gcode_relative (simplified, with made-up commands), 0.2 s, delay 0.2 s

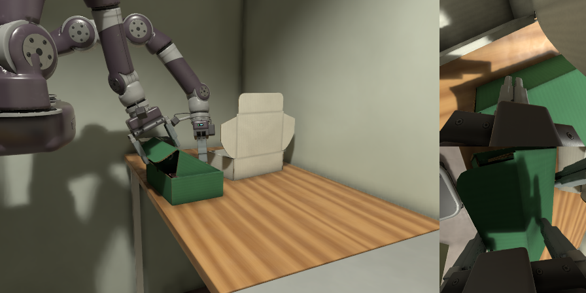R 375 -4 125, 41 -9 -91, 91 3 41, 94. L 532 44 73, -6 -31 -95, -39 -87 31, 6. Base. Camera 124 -873 323, 45 87 -20, 89 -45 1

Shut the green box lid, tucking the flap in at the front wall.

T1 G91 G1 X12.2 Y0.3 Z-0.8 A-0.3 B2.3 C-0.4 S89.4
T2 G91 G1 X0.0 Y0.0 Z0.0 A0.0 B0.0 C0.0 S8.0
